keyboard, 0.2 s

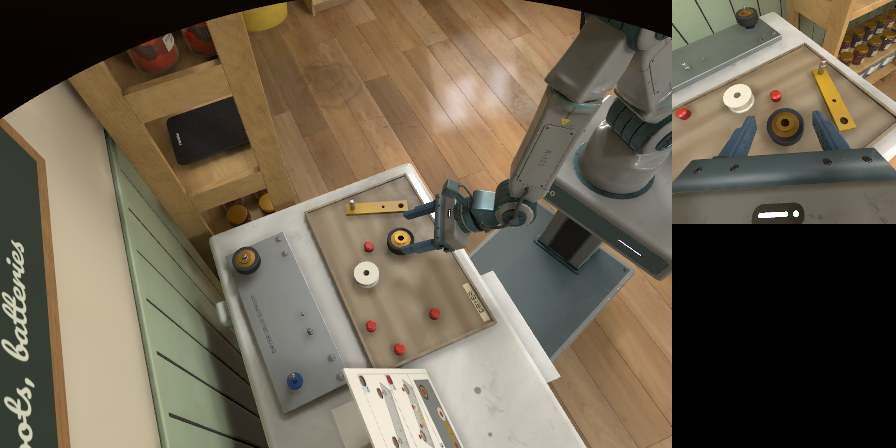R 86 850 467, -79 60 11, 13 0 99, 72. Base. Camera 919, -7 86 50, 100 8 0

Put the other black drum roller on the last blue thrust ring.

> d1
